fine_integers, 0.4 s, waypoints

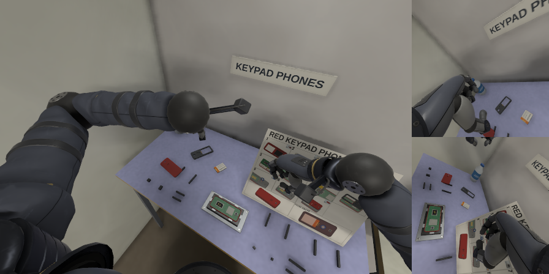R 421 -118 174, 0 0 -100, 76 65 0, 5, tips 17 33 107, 18 61 107, 7 43 74, -10 40 66, -22 39 60. L 479 142 284, 25 0 -97, -89 -39 -23, 28, tips 16 -17 107, 16 -77 108, 6 -44 74, -10 -40 66, -22 -39 59. Base. Head 17 45. Camera 128 24 613, 67 20 -71, 28 -96 0
42088,-11794,17400,13192,28462,-53,452,1747,3284,10657,1795,6141,10749,661,4332,7427,-1030,3994,6590,-2151,3872,5952,47921,14244,28364,-24961,16450,-3158,2784,1601,-1734,10680,1615,-7672,10776,626,-4365,7411,-998,-4016,6563,-2175,-3940,5943,0,0,0,2889,7918

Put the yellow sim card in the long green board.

42010,-11975,17379,13195,28463,-31,455,1740,3292,10663,1800,6138,10721,658,4342,7448,-1041,4008,6601,-2122,3859,5945,47921,13959,28401,-24893,16562,-3162,2798,1647,-1689,10670,1589,-7641,10787,627,-4366,7422,-1004,-4024,6575,-2155,-3939,5945,-2,0,395,2888,7918
